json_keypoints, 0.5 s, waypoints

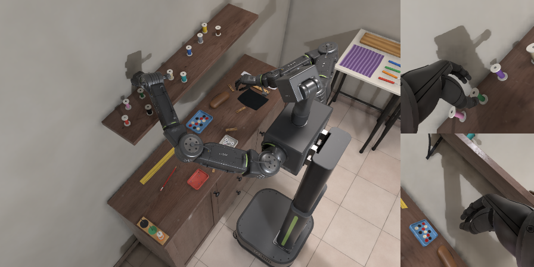R 454 -196 579, 47 17 -87, 82 30 50, 4, tips 12 31 105, 20 47 105, 5 48 105, -9 34 56, -18 33 50. L 696 213 836, 26 -6 -96, -94 20 -26, 40, tips 13 -13 104, 20 -65 105, 6 -66 105, -9 -34 55, -18 -32 50. Base. Camera -154 796 1903, 38 -41 -83, -80 -60 -7
{"right": {"points": [397.6, -216.4, 683.3, 443.7, -199.9, 573.1, 463.6, -192.7, 585.1], "thumb": [12.2, 31.0, 104.9], "index": [19.6, 47.5, 105.2], "middle": [5.4, 48.3, 105.3], "ring": [-8.5, 33.9, 55.7], "little": [-17.6, 32.6, 50.2]}, "left": {"points": [665.4, 220.4, 951.5, 668.1, 219.4, 827.9, 724.5, 207.4, 843.7], "thumb": [12.6, -13.0, 104.2], "index": [20.4, -65.3, 105.3], "middle": [5.7, -65.5, 105.0], "ring": [-8.5, -34.0, 55.1], "little": [-18.1, -32.4, 50.1]}, "base": [0.0, 0.0, 0.000]}

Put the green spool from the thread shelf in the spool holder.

{"right": {"points": [396.6, -216.0, 683.6, 442.9, -199.5, 573.5, 462.8, -192.3, 585.6], "thumb": [12.7, 31.3, 104.3], "index": [20.4, 47.8, 105.9], "middle": [5.5, 48.2, 105.3], "ring": [-8.8, 33.8, 55.7], "little": [-17.3, 32.6, 50.2]}, "left": {"points": [682.8, 228.5, 922.3, 686.7, 227.7, 798.7, 743.1, 215.9, 815.0], "thumb": [12.7, -12.8, 104.2], "index": [20.4, -64.7, 105.3], "middle": [5.2, -65.1, 105.0], "ring": [-8.6, -34.8, 54.2], "little": [-17.8, -32.4, 50.2]}, "base": [-0.1, -0.1, 0.000]}
